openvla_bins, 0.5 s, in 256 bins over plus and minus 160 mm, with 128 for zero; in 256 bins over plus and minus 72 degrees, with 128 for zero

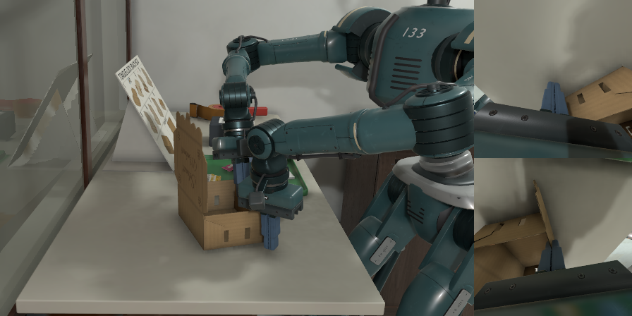R 12 73 1163, 7 100 0, 93 -7 35, 0. L 64 158 1003, 4 91 40, -85 -18 49, 0. Base. Camera 471, 4 -95 -29

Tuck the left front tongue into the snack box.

128 128 128 128 128 127 0 121 125 137 125 220 157 0 128 128 128
